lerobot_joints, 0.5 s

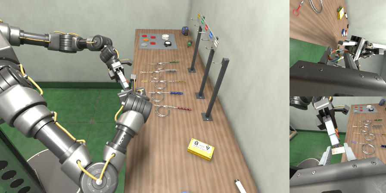R joints 19 62 -8 118 -59 15 -125, 480 -286 950, 37 82 -44, 93 -36 11, 39. L joints 65 -5 -65 72 -50 6 -49, 487 -262 949, -16 -91 -38, -24 -34 91, 40. Torso joints 675. Camera 94 -852 1534, 48 56 -67, 77 -64 2
{"right_j1.pos": 19.4, "right_j2.pos": 61.8, "right_j3.pos": -7.5, "right_j4.pos": 118.1, "right_j5.pos": -59.0, "right_j6.pos": 15.2, "right_j7.pos": -125.1, "right_grip.pos": 36, "left_j1.pos": 65.0, "left_j2.pos": -5.4, "left_j3.pos": -64.7, "left_j4.pos": 72.2, "left_j5.pos": -49.9, "left_j6.pos": 5.8, "left_j7.pos": -48.6, "left_grip.pos": 36, "t1.pos": 675.5}

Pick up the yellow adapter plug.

{"right_j1.pos": 19.5, "right_j2.pos": 61.7, "right_j3.pos": -7.6, "right_j4.pos": 118.1, "right_j5.pos": -59.0, "right_j6.pos": 15.2, "right_j7.pos": -125.1, "right_grip.pos": 0, "left_j1.pos": 65.5, "left_j2.pos": -7.8, "left_j3.pos": -65.7, "left_j4.pos": 69.1, "left_j5.pos": -49.5, "left_j6.pos": 6.4, "left_j7.pos": -49.3, "left_grip.pos": 36, "t1.pos": 675.5}
